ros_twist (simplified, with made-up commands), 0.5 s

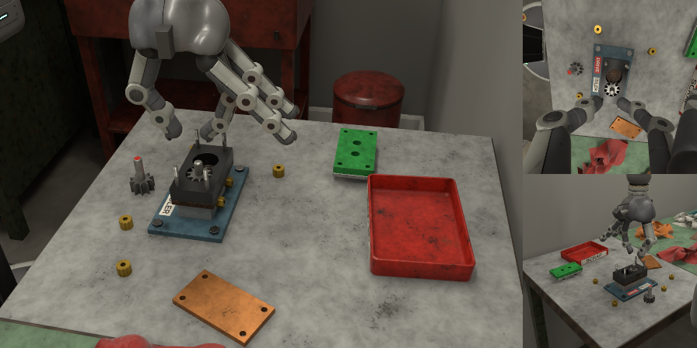R 499 8 138, -1 0 -100, 98 18 -1, 22, tips 0 -24 176, 30 123 159, 0 21 178, -30 125 157. Base. Camera 780 -533 512, -26 75 -60, 95 31 -3

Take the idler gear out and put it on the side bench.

twist: {linear: {x: 0.010, y: -0.001, z: -0.094}, angular: {x: 0.00, y: 0.00, z: -0.13}}
gripper: {position: 0.016}
thumb: {thumb_x: 0.000, thumb_y: 0.008, thumb_z: 0.000}
index: {index_x: 0.000, index_y: 0.000, index_z: 0.000}
middle: {middle_x: 0.000, middle_y: -0.008, middle_z: 0.000}
ring: {ring_x: 0.000, ring_y: 0.000, ring_z: 0.000}
cmd_vel: {linear: {x: 0.000, y: 0.000}, angular: {z: 0.000}}
